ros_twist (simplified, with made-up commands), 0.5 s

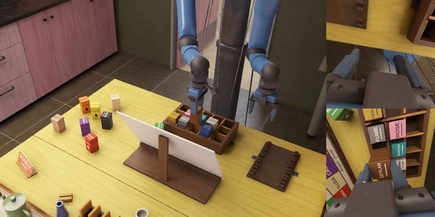R 487 98 176, 0 0 -100, -100 -1 0, 44. L 301 341 127, 0 0 -100, 0 -100 0, 94. Base. Camera 1581 624 1074, -67 -43 -60, -54 84 0

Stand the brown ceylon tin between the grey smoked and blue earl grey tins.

right_twist: {linear: {x: 0.001, y: -0.001, z: -0.090}, angular: {x: 0.00, y: 0.00, z: 0.00}}
right_gripper: {position: 0.041}
left_twist: {linear: {x: 0.000, y: 0.000, z: 0.000}, angular: {x: 0.00, y: 0.00, z: 0.00}}
left_gripper: {position: 0.094}
cmd_vel: {linear: {x: 0.000, y: 0.000}, angular: {z: 0.000}}
